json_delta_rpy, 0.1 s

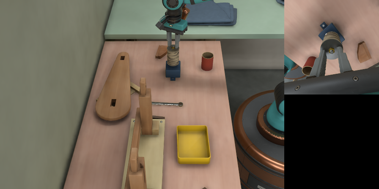R 598 -145 162, 0 0 -100, 79 -62 0, 25. Camera 834 1129 1050, -5 -74 -67, -99 12 -6

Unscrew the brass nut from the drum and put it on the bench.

{}
